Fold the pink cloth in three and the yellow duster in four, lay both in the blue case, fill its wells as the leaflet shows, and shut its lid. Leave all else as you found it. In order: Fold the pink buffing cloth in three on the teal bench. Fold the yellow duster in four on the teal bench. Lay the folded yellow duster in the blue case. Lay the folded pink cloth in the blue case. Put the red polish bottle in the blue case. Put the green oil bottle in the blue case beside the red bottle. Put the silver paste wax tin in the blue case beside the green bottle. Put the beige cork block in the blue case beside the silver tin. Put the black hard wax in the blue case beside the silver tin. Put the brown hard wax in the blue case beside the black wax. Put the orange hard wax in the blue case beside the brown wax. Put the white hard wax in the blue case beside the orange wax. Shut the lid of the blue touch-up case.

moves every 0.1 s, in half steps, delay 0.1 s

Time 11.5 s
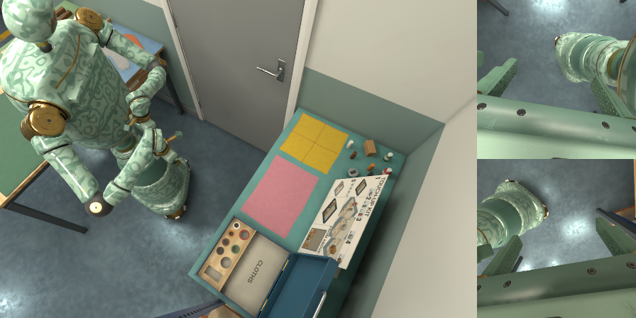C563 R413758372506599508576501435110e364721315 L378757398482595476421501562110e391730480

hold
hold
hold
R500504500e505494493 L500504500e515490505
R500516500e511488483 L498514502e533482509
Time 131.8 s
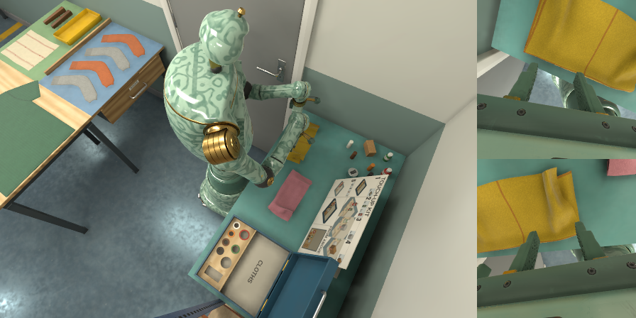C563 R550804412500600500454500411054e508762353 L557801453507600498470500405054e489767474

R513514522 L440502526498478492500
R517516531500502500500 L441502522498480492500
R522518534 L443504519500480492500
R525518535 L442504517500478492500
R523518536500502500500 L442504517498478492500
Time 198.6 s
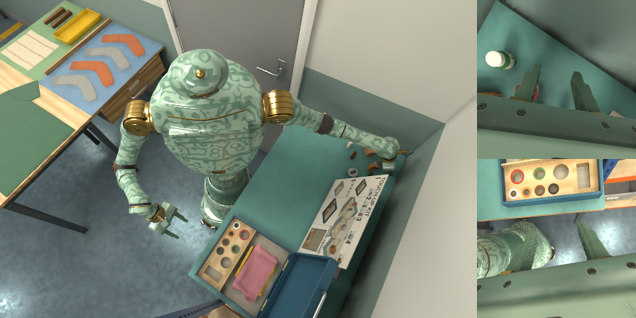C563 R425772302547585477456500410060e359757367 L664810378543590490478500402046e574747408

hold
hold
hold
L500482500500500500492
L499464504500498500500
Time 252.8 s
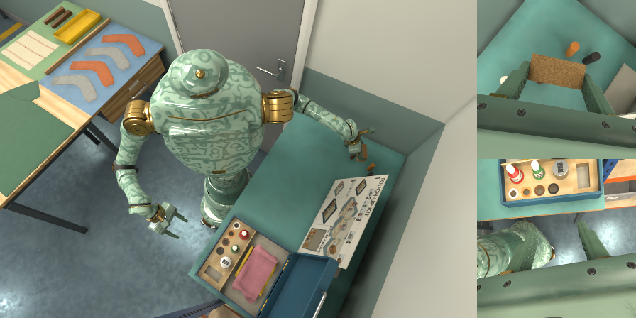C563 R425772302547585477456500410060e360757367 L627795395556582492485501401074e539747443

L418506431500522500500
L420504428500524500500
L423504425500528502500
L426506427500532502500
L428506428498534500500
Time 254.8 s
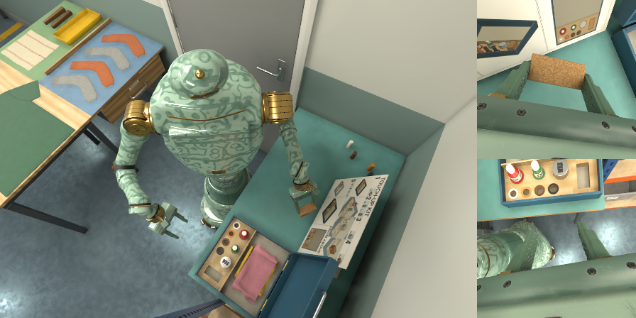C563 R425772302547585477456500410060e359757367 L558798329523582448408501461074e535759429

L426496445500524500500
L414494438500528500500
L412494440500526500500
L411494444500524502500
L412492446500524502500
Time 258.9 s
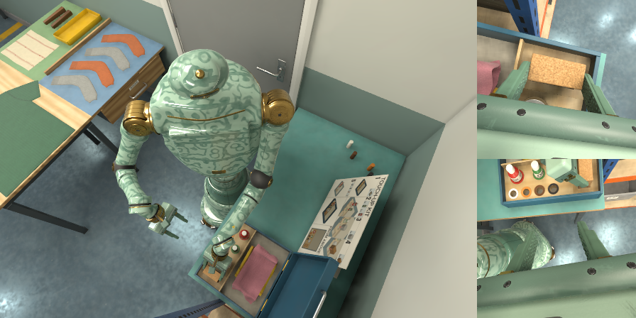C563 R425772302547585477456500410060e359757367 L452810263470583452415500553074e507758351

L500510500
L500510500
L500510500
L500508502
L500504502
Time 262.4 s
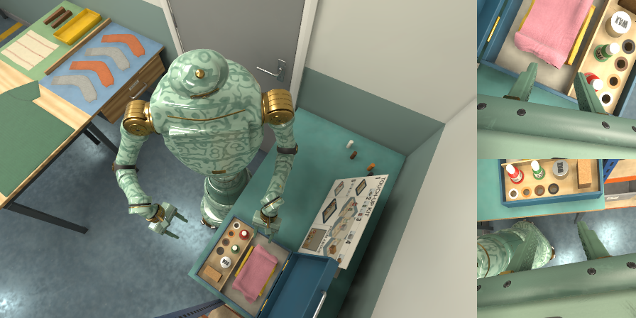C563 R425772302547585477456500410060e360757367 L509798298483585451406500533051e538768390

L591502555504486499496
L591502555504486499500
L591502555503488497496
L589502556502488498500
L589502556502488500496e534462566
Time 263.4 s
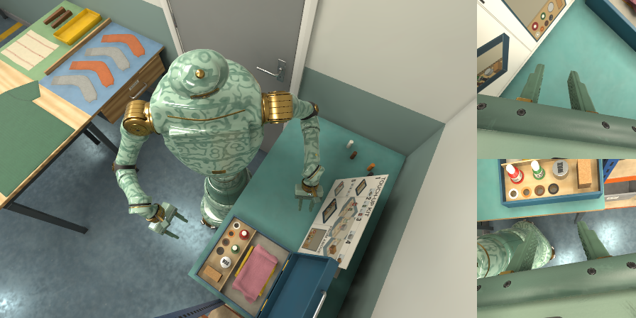C563 R425772302547585477456500410060e359757367 L557798330496588453400500509036e560749426

L579498568504482499500e494460555
L578498570504482499500e493458551
L576496573506482499500e492458547
L574496573506482499500e489462543
L575496575504480501500e474476539
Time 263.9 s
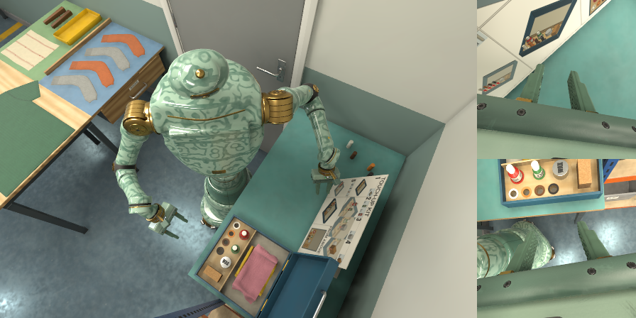C563 R425772302547585477456500410060e360757367 L579797349504590457400501492036e560737441

L573494576504478501500e453504527
L575494575504480499500e443526513
L576498573506480499500e460522505
L582500563506480501500e496504499
L589500549504480501500e525492492
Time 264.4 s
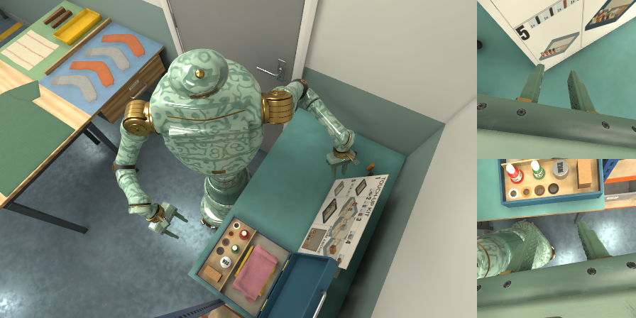C563 R424772302547585477456500410060e359757367 L600796370511592462404500473036e550737447

L598500533504482501500e545492481
L603500517504484501500e556494469
L603502501504484501500e564496457
L603504493504486499500e566496448
L594508489504488499500e559498445
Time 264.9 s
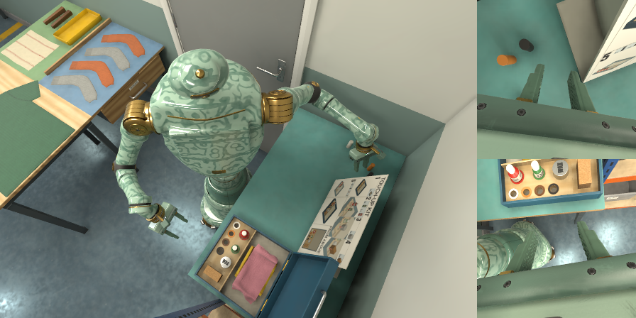C563 R425772302547585477456500410060e360757367 L627796376515593467409500458036e562735441

L580512490502490500500
L552524492502492500500
L528534496
L510536498
L502530500
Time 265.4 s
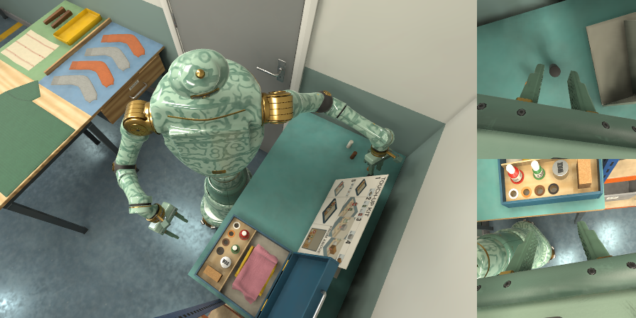C563 R425772302547585477456500410060e360757367 L642803374516594470412500452036e573736428

L500518500
hold
hold
hold
hold
L500512500
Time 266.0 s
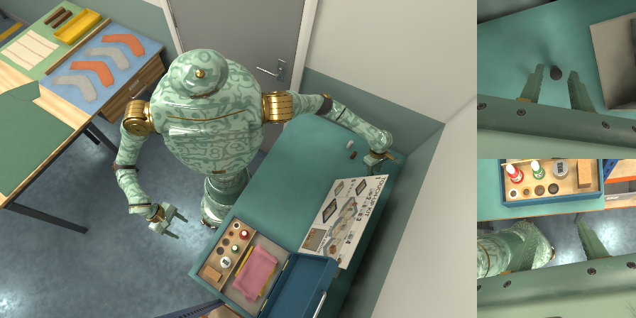C563 R425772302547585477456500410060e360757367 L642806374517594470412500452036e573738426

L500526500
L500530500
L500526500
L500522500
L500516498
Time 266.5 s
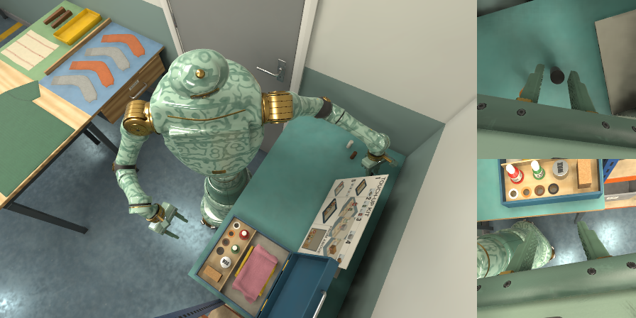C563 R425772302547585477456500410060e360757367 L642813374517594470412500452036e573740424

L500508500
hold
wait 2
L500500500500500500497
hold
L500498500500500500497
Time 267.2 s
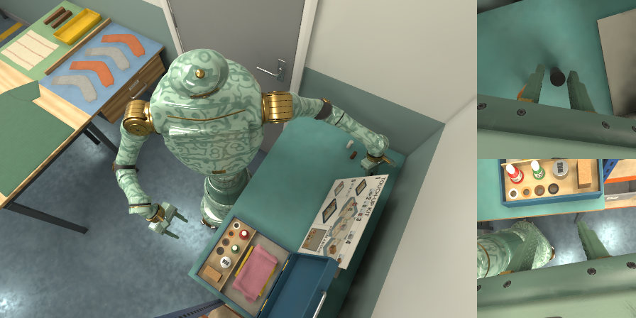C563 R425772302547585477456500410060e360757367 L642815374517594470412500452033e573741423

L500498500500500500497
L500498500500500500497
L500500500500500500497
L500500500500500500497
L500500500500500500497
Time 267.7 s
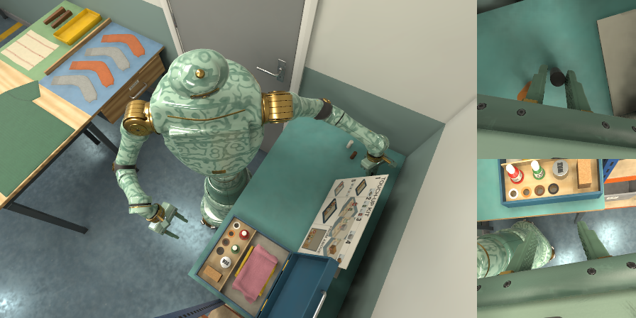C563 R425772302547585477456500410060e360757367 L642814374517594470412500452026e573741423

L500498500500500500497
L500498500500500500497
L500500500500500500497
L498500500500500500497
L498500500500500500497
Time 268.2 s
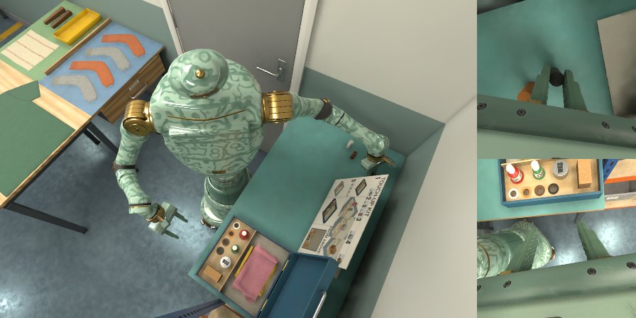C563 R425772302547585477456500410060e360757367 L642814373517594470412500452020e573741422

hold
L500500500500500500497
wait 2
L500482500
L500462500
L500446500
L496436501
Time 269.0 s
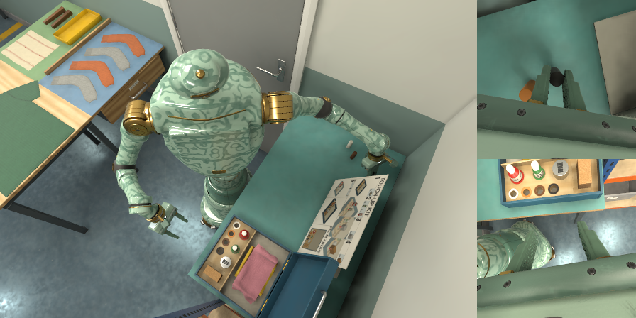C563 R425772302547585477456500410060e360757367 L642810374517594470412500452019e573739425

L480428503500502500500
L460428503500504500500
L432456507500508500500e463490552
L408486511500510500500e444506552
L396502510498512502500
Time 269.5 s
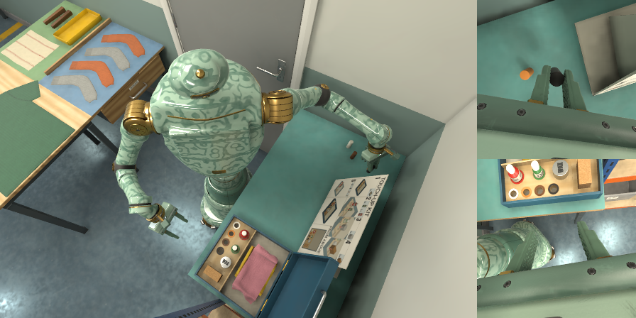C563 R425772302547585477456500410060e360757367 L634794374517594470411501455019e569733436

L394506504498514502500e433518538
L395506489500516502500e431532522
L397506472500516500500e445528511
L403508455498516502500e466520504
L411506443498518502500e486518493
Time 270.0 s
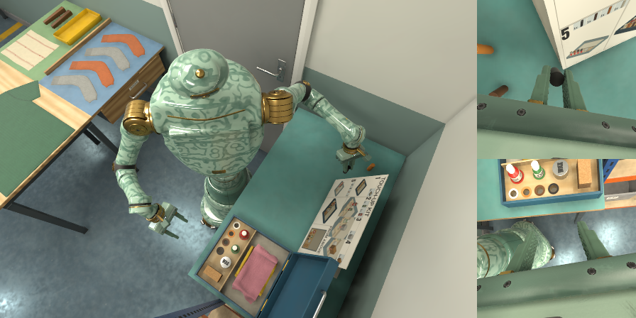C563 R425772302547585477456500410060e360757367 L606794373513594468406501466019e552738445

L418506431500518502500e502520481
L423506425500518500500e510524471
L427504422500518500500e514528464
L427504424500518502500e521526458
L426502427500518502500e529518456
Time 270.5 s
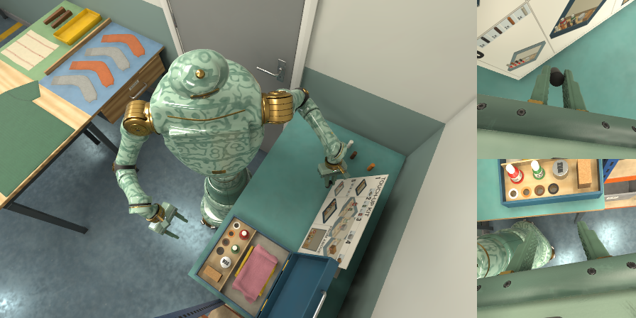C563 R425772302547585477456500410060e359757367 L584796354507594467402501482019e552745439

L424502429498518500500e526520453
L421500432498518500500e515528449
L417500435500516500500e505534443
L416498439500514500500e500534438
L415496444500514502500e492536438
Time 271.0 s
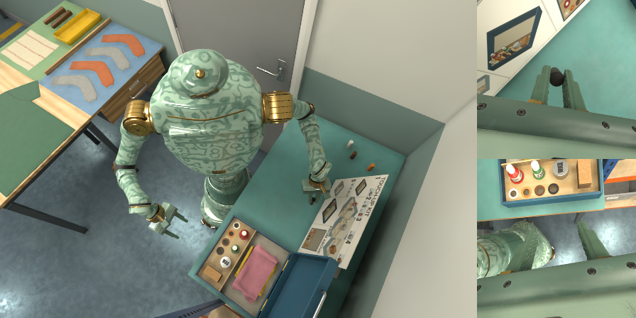C563 R425772302547585477456500410060e360757367 L562797335502594466400501499019e557752425

L412496446500514502500
L408494449498514500500
L405492454498514500500
L404492456500512502500
L404492458500512502500
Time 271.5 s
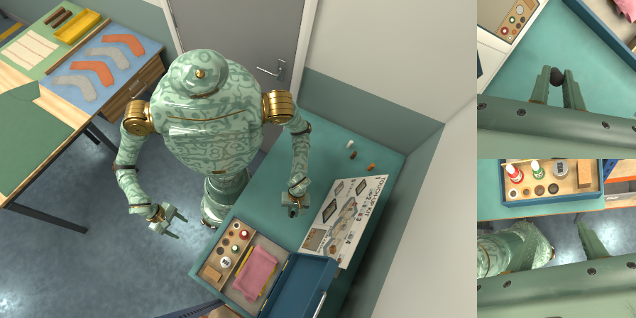C563 R425772302547585477456500410060e360757367 L538796320497594466401501512019e552761408

L404492458500512500500e442530437
L404490458500512500500e437526439
L404490458500512502500
L405492460500510502500
L405492460500510500500
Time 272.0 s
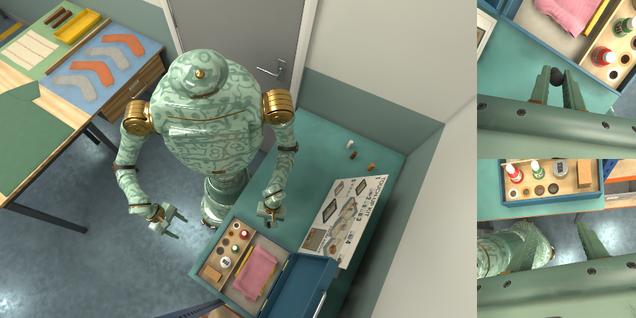C563 R425772302547585477456500410060e359757367 L511793309493594467403501523019e537769390

L405490460498512500500
L405490460498512500500
L404492458500512502500
L404492458500512502500
L405490460498512500500
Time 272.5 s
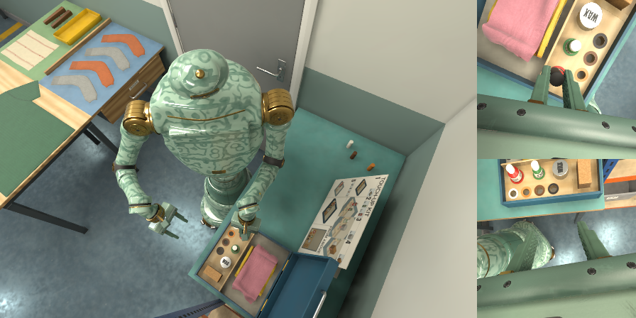C563 R425772302547585477456500410060e359757367 L485791297490594468406501533019e520769374

L407492462498510500500
L413506462500510502500
L424522466500510502500
L454540480
L485554495e519498492
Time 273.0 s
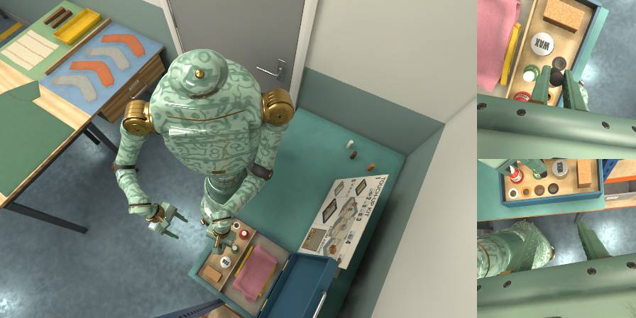C563 R424772302547585477456500410060e359757367 L460792287487594469410501543019e507763360

L500554502
L504544501
L502534502
L502526502
L502514502
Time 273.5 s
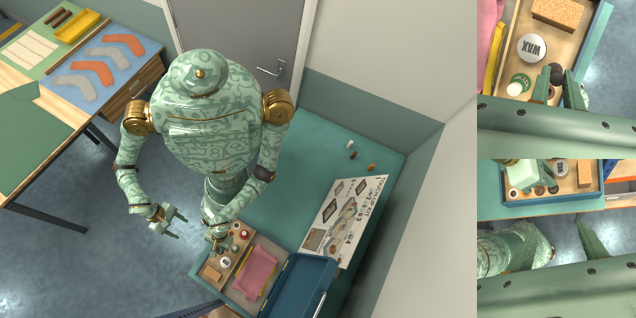C563 R425772302547585477456500410060e360757367 L458804286486594469410501543019e511763359

hold
hold
L500502502
L498506502
L498510502
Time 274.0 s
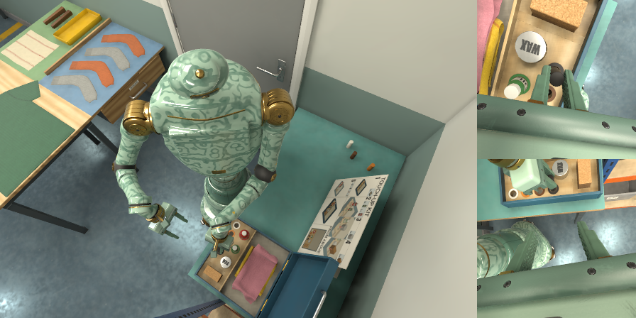C563 R425772302547585477456500410060e360757367 L458807286486594469410500543019e511763359

L500510500
L500514500
L500514500
L502514500
L502514502
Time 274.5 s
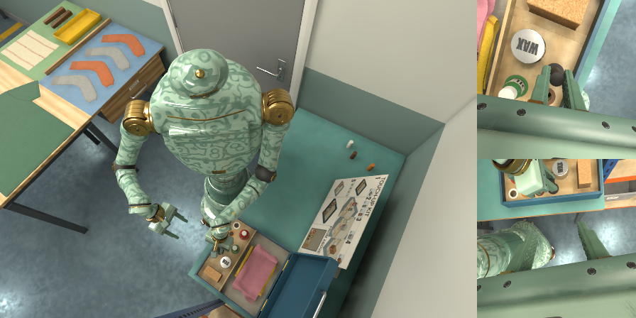C563 R425772302547585477456500410060e360757367 L458810286486594469410500543019e512763359

L500508502
hold
L500500500
hold
L500500500500500500512
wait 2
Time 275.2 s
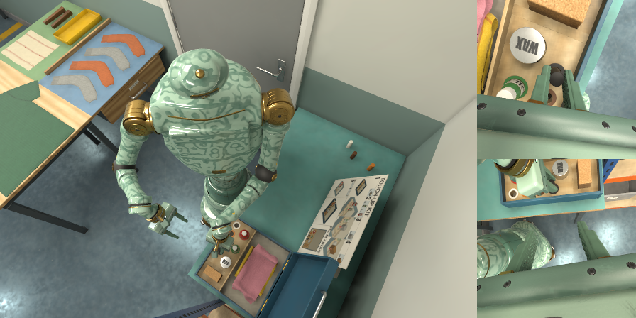C563 R425772302547585477456500410060e360757367 L458812286486594469410500543024e512763359

hold
hold
hold
hold
L500486500
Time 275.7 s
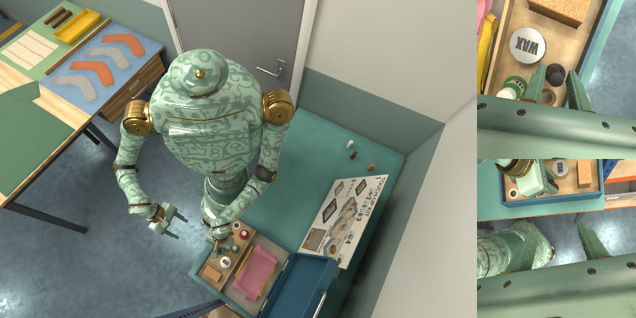C563 R425772302547585477456500410060e360757367 L458812286486594469410500543031e512763359

L500470500
L500456502
L505448503
L525450513500490500500
L551456523500480500500
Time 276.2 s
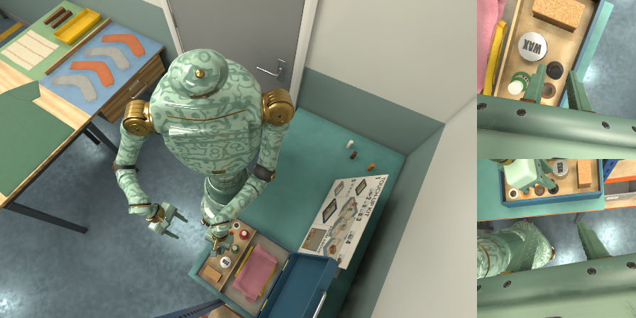C563 R424772302547585477456500410060e360757367 L459802287486594469409500542031e511763360

L572476535500472500500e523522548
L586494542500468500500
L594502542500466498500
L594502542500466498500
L594502544500464500500
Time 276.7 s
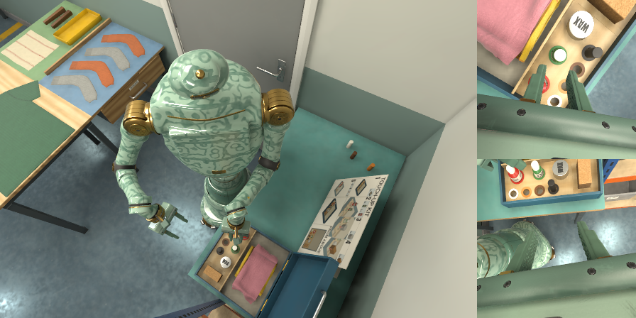C563 R425772302547585477456500410060e359757367 L481797296495594466401500516031e516768373

L594502544500464500500
L594502544502466498500e529504557
L594502542502466498500
L594502544500464498500
L594502544500464500500
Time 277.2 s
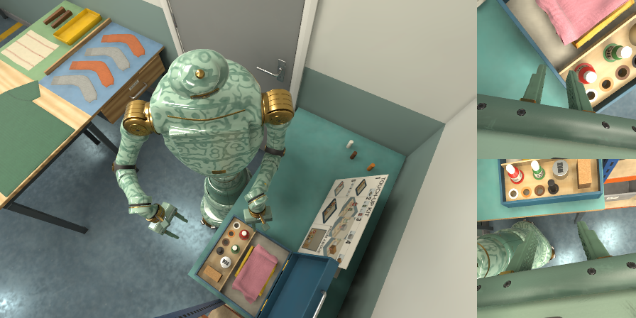C563 R425772302547585477456500410060e359757367 L506798308506594466401500483031e524770390

L594502544500466500500
L592502542500466498500e525492548
L592500542500466498500e524490544
L592500542500464500500e518490541
L590502545500464500500e513490540
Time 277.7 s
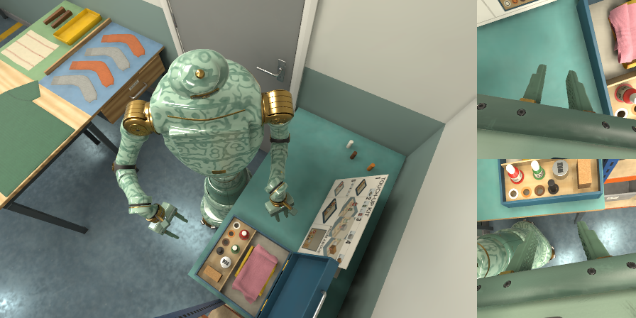C563 R425772302547585477456500410060e360757367 L532798320516594470412500452031e530768404

L589500547502466498500e511490539
L583500549502466498500e508488535
L579500550500466500500
L578498552500466500500
L574496553500466500500
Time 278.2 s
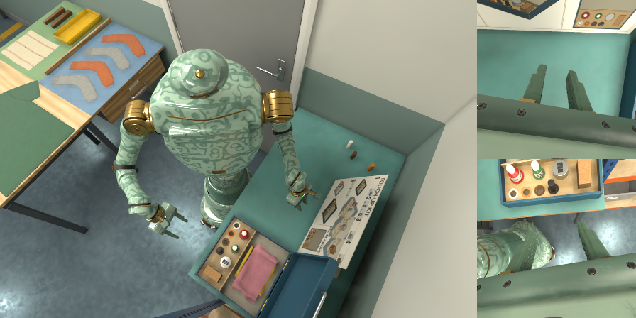C563 R425772302547585477456500410060e360757367 L555798333525594477432500426031e533765415

L570496556500466498500
L566498557500466498500
L565496561500464498500e500490525
L561496562500466500500
L558494563500466500500
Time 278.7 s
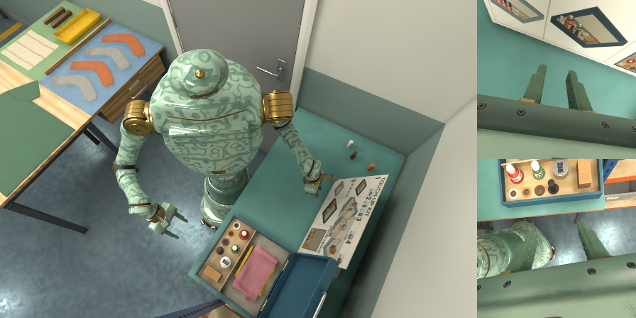C563 R425772302547585477456500410060e360757367 L574798349532594486460500408031e532762423

L556496563502466500500
L556496565502466500500
L556494567500466500500
L561496570500466498500e506490517
L566496573502466498500e514488517
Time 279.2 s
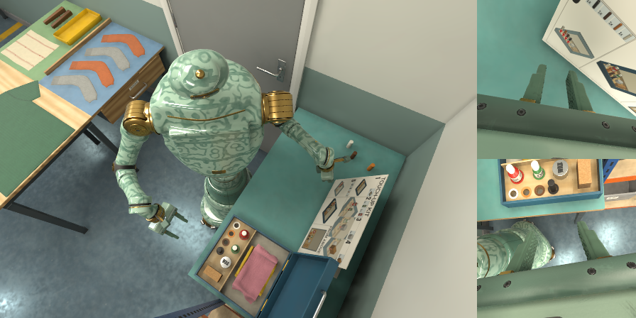C563 R425772302547585477456500410060e359757367 L589796367534594497491500400031e531761427

L570498574502470500500
L572498572500474500500
L573500569500480498500
L575502569500484498500
L577502566500484500500
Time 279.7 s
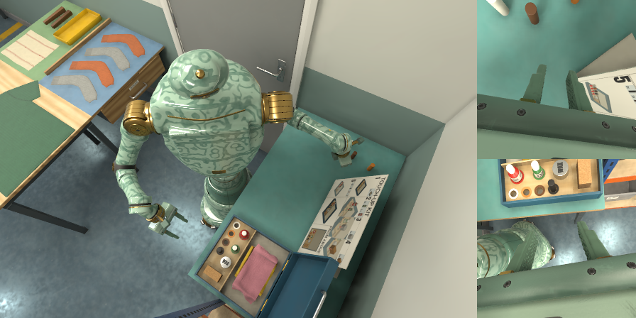C563 R425772302547585477456500410060e359757367 L609796387534594505516500401031e536757431

L574502565502486500500
L568506556502490500500
L556514549500492498500
L536526533500494498500
L518534516
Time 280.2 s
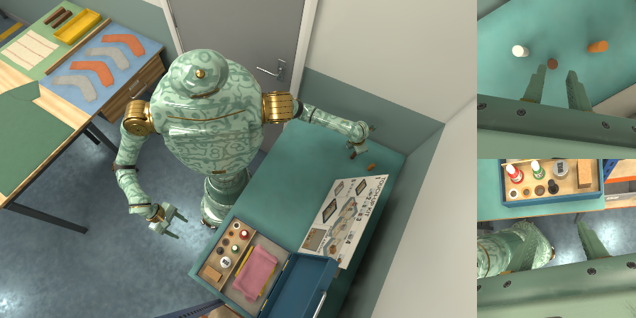C563 R425772302547585477456500410060e359757367 L627799403533594509527499404031e546753433

L507534505
L502528500
L500516498
hold
hold
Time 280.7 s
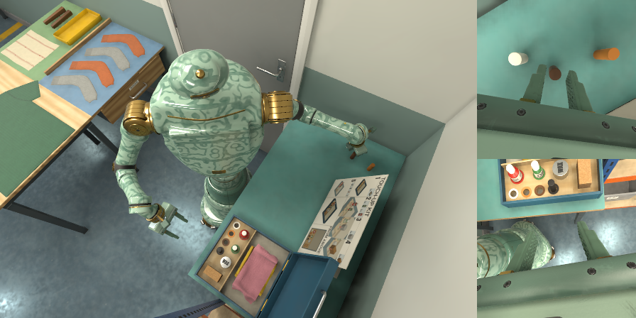C563 R425772302547585477456500410060e359757367 L629806404533594509527500404031e546753432

hold
hold
L498514500
L498528502
L500530502
L500526500
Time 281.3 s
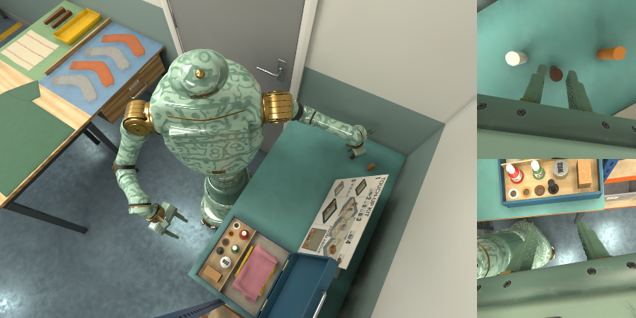C563 R425772302547585477456500410060e359757367 L628810404533594509527500404031e546754431

L500520500
L498516500
L498510500
hold
hold
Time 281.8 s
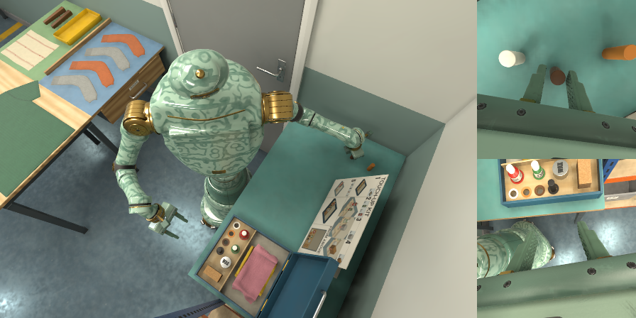C563 R425772302547585477456500410060e359757367 L628815404534594509527500404031e545755430

hold
L500498500500500500497
hold
L500500500500500500497
hold
L500498500500500500497
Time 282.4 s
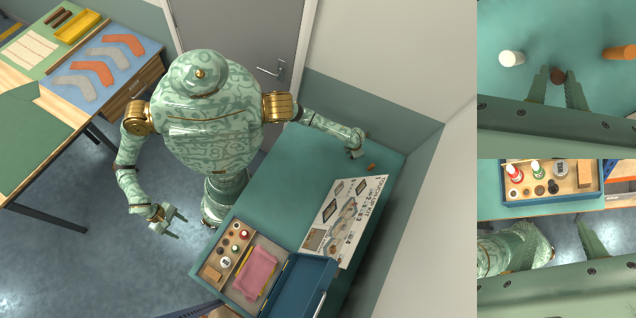C563 R425772302547585477456500410060e359757367 L628815404534594509527500404025e545755430

hold
L500500500500498500497
hold
L500500500500500500497
hold
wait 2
